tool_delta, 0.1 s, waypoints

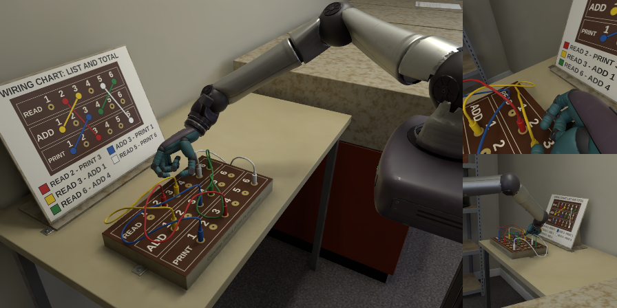R -136 530 742, 9 74 -67, -99 0 -13, 10, tips 17 29 106, 17 65 108, 6 43 73, -10 41 64, -21 39 58. Base. Camera 612, 0 52 85, 100 0 0

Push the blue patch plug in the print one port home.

R512500480500501500501t500499501i501500500m500500500r500500501l500500502 B500500500
